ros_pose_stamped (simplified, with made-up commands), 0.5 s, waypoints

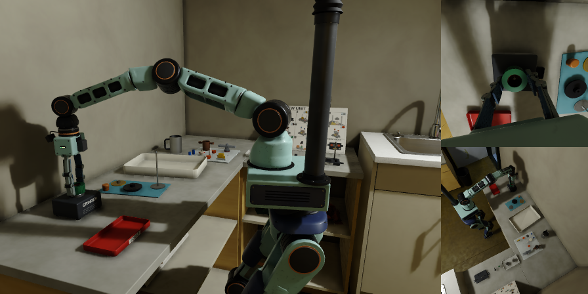R 700 0 97, 0 -1 -100, 9 -100 1, 57. Camera 81 944 494, 11 -96 -24, -99 -12 1
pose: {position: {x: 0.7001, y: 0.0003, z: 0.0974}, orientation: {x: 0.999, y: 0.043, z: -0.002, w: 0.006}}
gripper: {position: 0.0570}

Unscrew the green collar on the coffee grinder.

pose: {position: {x: 0.6999, y: 0.0036, z: 0.0974}, orientation: {x: 0.999, y: 0.039, z: -0.002, w: -0.001}}
gripper: {position: 0.0692}
